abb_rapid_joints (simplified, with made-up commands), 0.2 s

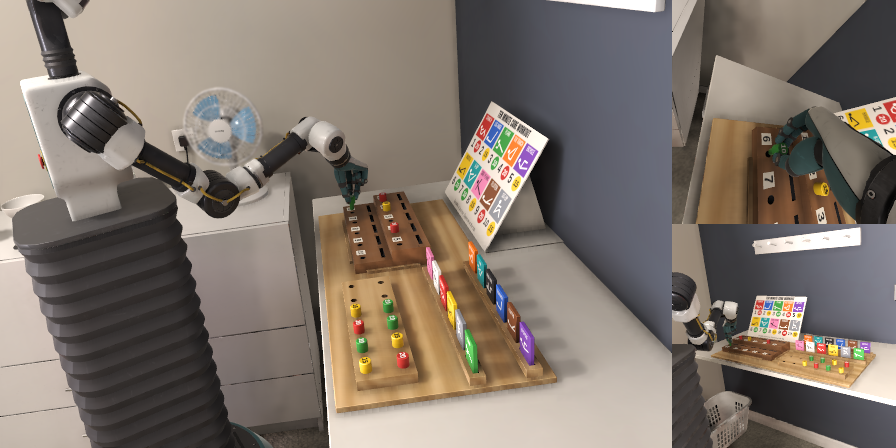R joints 38 -13 74 6 -80 -30, 615 -76 987, 1 -3 -100, 82 58 -1, 13, tips 15 33 125, 24 61 125, 7 62 126, -10 43 56, -22 42 51. Torso joints 457. Base. Camera -94 -1455 1574, 39 83 -39, 87 -47 -12
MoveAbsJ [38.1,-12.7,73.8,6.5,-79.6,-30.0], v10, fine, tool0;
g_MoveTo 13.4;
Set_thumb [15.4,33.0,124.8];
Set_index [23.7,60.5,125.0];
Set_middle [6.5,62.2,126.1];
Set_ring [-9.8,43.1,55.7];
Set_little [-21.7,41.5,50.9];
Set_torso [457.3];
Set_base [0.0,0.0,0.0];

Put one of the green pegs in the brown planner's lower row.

MoveAbsJ [37.9,-12.6,74.3,6.5,-79.9,-30.1], v10, fine, tool0;
g_MoveTo 0.0;
Set_thumb [15.4,42.4,122.1];
Set_index [22.9,56.8,123.9];
Set_middle [6.3,55.4,123.4];
Set_ring [-9.9,43.3,55.5];
Set_little [-21.9,41.5,51.4];
Set_base [0.2,0.0,0.0];
